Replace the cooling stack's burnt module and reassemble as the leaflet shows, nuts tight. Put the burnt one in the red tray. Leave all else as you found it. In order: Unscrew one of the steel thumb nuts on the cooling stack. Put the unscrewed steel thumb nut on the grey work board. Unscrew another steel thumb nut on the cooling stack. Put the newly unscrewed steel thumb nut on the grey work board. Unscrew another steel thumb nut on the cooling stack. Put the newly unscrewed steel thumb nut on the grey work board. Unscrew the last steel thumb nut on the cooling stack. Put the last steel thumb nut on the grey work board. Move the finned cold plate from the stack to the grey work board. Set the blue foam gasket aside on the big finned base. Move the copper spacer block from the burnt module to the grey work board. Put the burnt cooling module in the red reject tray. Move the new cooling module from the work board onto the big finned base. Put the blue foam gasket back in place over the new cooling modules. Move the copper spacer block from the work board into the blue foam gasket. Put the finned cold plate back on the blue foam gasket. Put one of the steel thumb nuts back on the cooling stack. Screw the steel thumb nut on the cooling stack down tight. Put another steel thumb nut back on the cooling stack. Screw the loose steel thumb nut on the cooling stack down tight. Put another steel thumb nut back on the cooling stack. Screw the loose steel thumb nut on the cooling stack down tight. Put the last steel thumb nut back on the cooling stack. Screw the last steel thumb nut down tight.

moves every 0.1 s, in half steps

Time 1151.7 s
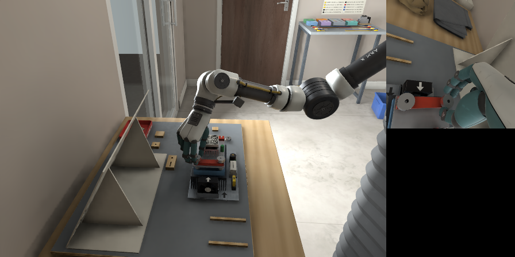C531 R502629418500600500445500417024t515527624i523566626m506566625r490540566l478539559e591591435

R504496499500502500500
R502496500500504500500i500494500m500495500
R502496500500506500500t500504499i500498499m500499499
R502496500500510498500t500508498i500497498m500498498r500500499l501500499
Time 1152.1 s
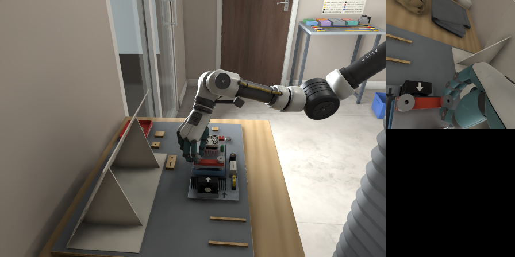C531 R502629418500600500443500418019t515527624i524561626m506562626r490540566l478539559e592591435

R504498499502542498500t501513497i499494498m500496498r500500497l501500497
R504496499502580500500t501514497i499493498m500494498
R504496497500604502500r500500497
R502496498500608502500t502512497i499493497m499493497r500500497l501500498
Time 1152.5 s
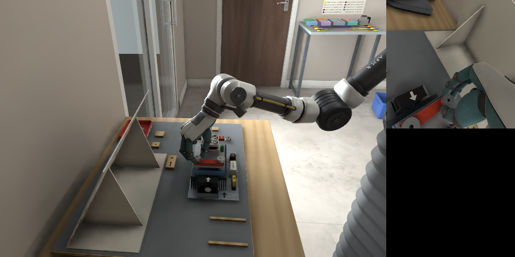C531 R502629419500600499407500462016t514531624i524561625m507562625r490540562l479539556e600598430

R502498498502608500500l501501498
R502498498502608500500r500500497l500500498
R502496500502608500500i498493498r500500497l500500498
R502496500502608500500
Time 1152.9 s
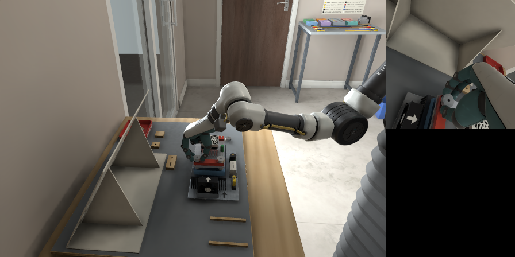C531 R502629419501600499408501538015t515531624i524561625m506562625r490540559l479539554e603600415

R504496497504608499500r500501498l500501498
R504496497504608499500
R504496497502608500500t502510497i499494498m500495498r500501498
R504496499502600500500t502512497i499493498m500493498r499501499l500501499
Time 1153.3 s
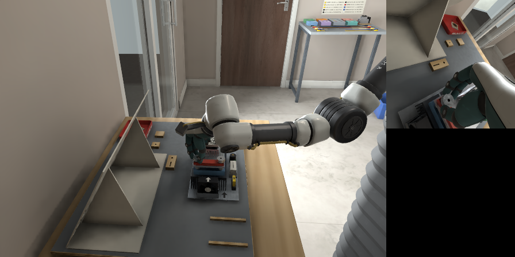C531 R502629418500600500460500592016t515531624i524561625m506562625r490541557l479540552e594591404

R504496499502568500500r499501499
Rl500501499
R504496499500506500500t502510497m500494498r500501499
Rt502508498i499495499m500496498r500501499
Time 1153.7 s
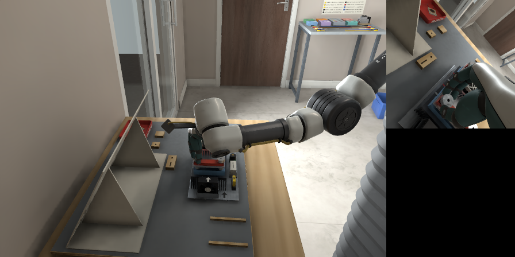C531 R502629419500600500481500598016t515530624i524560625m506561625r490542556l478542551e587584402

Rt501509497i499494498m500495498
Ri499495498m500496498
R504496497500498500500t500504499i499498499m500498499
R504496497500494500500t500499500i500501500m500501500
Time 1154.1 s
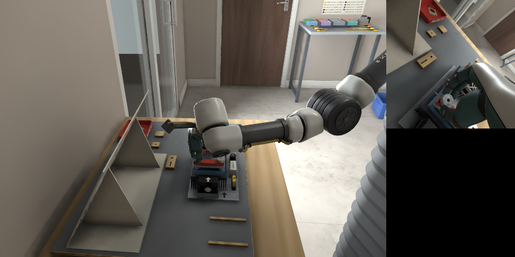C531 R502629419501600500480500598017t515530624i524561625m507562625r490542556l478542551e587584402

R504496497500466500500t500497500i500503500m500503500
R502496498498430500500t500497500m500503500
R504496499498406500500
R504496499500396502500t500500501
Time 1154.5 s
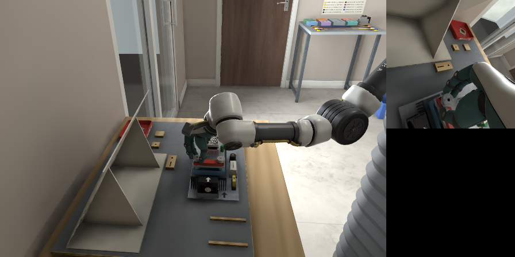C531 R502629418501600499442501581023t515527624i524564625m507565625r490542556l478542551e596593405

R502496500500392502500t500501500
R502496500500392500500
R500496500500390500500
R502496498498392500500i500502500m500501500r500499502l500499501
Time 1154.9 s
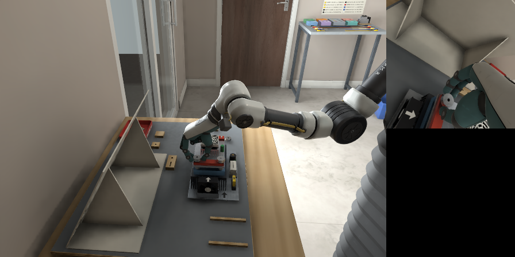C531 R502629419501600501400501507022t515528624i524564625m507565625r490542556l478542551e603601417

R502496498498392500500
R502496500498392500500
R502496500498392500500r500499506l501499505
R502494498496394499500r500500505l501499504
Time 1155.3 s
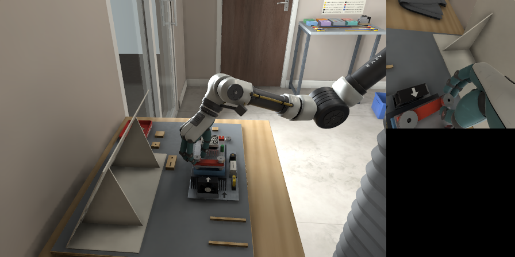C531 R502629419500600501424501435023t515528624i524566625m507566625r490541560l478540554e598597432

R502494498496418499500i499500500r500499504
R502492500496460501500r500500502l500500502
Rr500500502
Rr500500502l500500502
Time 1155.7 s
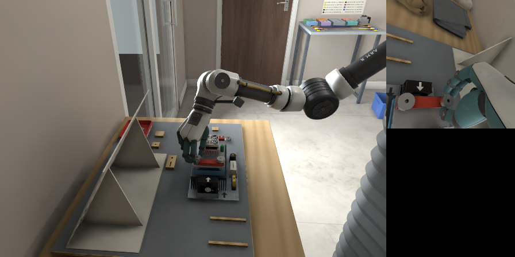C531 R502629419500600500444500417023t515528624i523566625m507566625r490541563l478540557e592591435

Rr500500502l500500502
hold
Rt500504500i500495500m500495500r500500501l501499502
R502498498502502500500
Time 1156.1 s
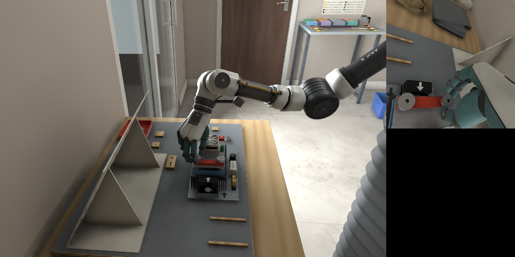C531 R502629419500600500444500417020t516529624i523564625m507564625r490541566l479539559e592591435

R502498498502504500500i500495500m500495500
Ri500500499m500500499
R502498498500514500500t500508498i500498499m499498499r500500498l500501498
R502498498500550500500t501513496i499496498m499495497r500500497l501500497
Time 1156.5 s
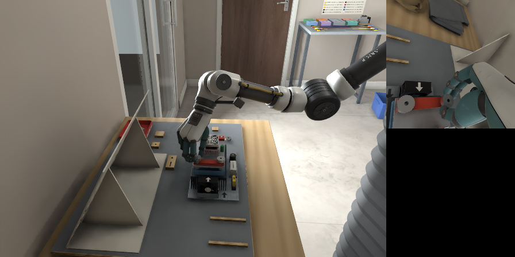C531 R502629419501600500436501423017t516530624i524562625m506563625r490541565l479539559e592592435

R502498498500586500500t501514496i499495499
R503496495500604500500i499494499m500494498r500500497l501500497
R501496496502608502500r500500497
R501496496502608502500i499494498l500500497
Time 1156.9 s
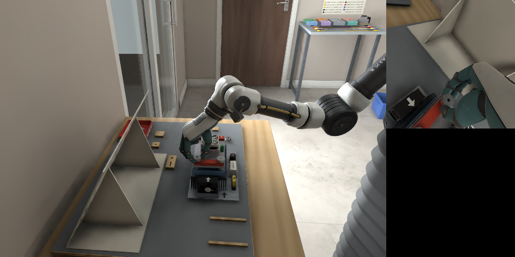C531 R502629419501600500401501485015t514531624i524561625m506562625r490540561l479539555e601600426

R502496498502610500500r500500497l500500498
R502498498502608500500t503513496l500500498
R502496498502608500500
R502496498502608502500r500501498l500501498
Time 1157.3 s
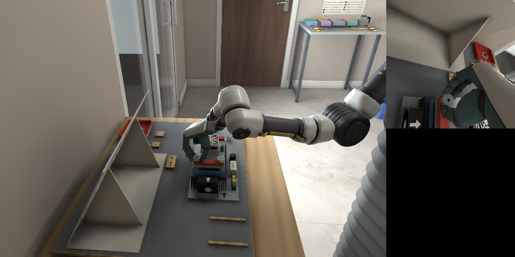C531 R502629419501600499418501558015t514531624i524561625m506562625r490540559l479539553e601599411

R502496498502608500500
R502496498502608500500
R502496498504598499500t504512497r499501499l500501499
R502494500504562499500
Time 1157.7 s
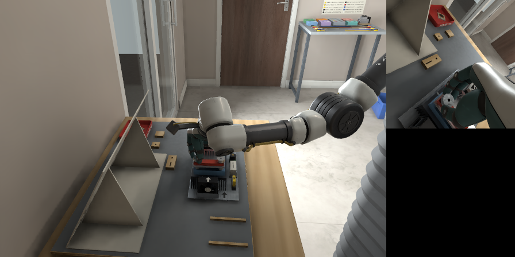C531 R502629418500600500470500595015t514532624i524561625m506562625r490541557l479540552e589587403

hold
Rt504513496r500501499l500501499
hold
Rt503510497i499496499m500496498
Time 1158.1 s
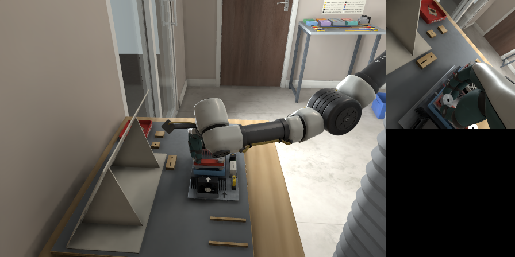C531 R502629419501600500480500598015t515531624i524561625m506562625r490542556l478542551e587584402

R502496498500498500500t500503499i500499499m500499499l500500501
R502496498500490500500t500499500i500501500m500501500r500499501l500499501
R502496498500458500500t500497500i500503500m500503500
R502496498498424500500t500498500i500502500m500502500
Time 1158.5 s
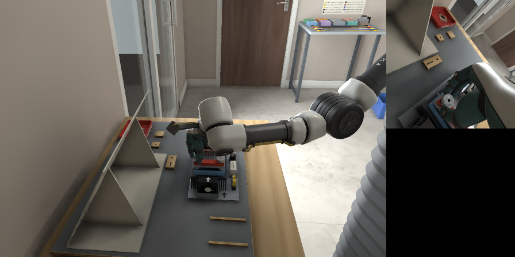C531 R501629418501600500461500592020t515529624i524563625m506564625r490541557l478541551e590587403

R504498499498404500500
R504496501500396500500m500501500
R504496501500392502500i500501500r500500503l501500501
R502496500500392502500t500499500r500499504l501499505
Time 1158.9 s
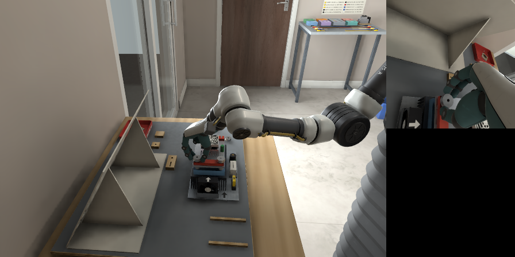C531 R502629419501600500409500541022t515528624i524564625m506565625r490541558l478541552e601599411

R502498498500394500500
R502498498498390500500
R502496498498392500500r500500502l500499502
R504496497498390498500i500501500r500500502l500499502
